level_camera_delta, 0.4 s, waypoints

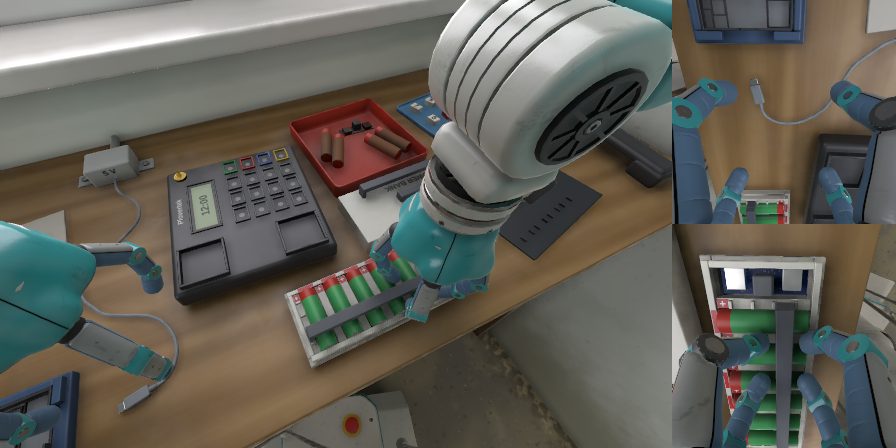R 87 283 135, -1 100 0, -33 0 -94, 35, tips 0 -24 124, 25 0 123, 0 24 123, -24 0 123. L -182 238 62, -1 100 0, -94 -1 35, 91, tips 0 52 123, 52 0 123, 0 -52 123, -52 0 123. Base. Head -7 53. Camera 312, 0 80 60, 100 0 0

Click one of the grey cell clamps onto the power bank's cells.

R496486497501489500493t500504500i497500500m500495500r504500500 L500500500500500500501t500501500i500500500m500500500r500500500 B500500500
